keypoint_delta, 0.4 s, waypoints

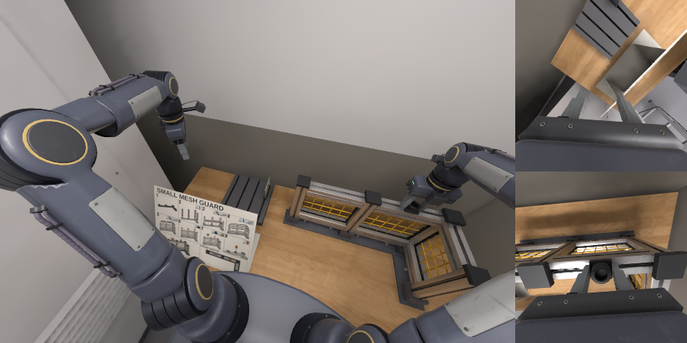R 515 540 320, 0 100 0, 96 0 -30, 39. L -254 437 487, 0 100 0, 28 0 -96, 60. Base. Camera 838, 0 75 66, 100 0 0

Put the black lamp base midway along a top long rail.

R500499500483499506517499494 L500500500501499500501499500 B500500500
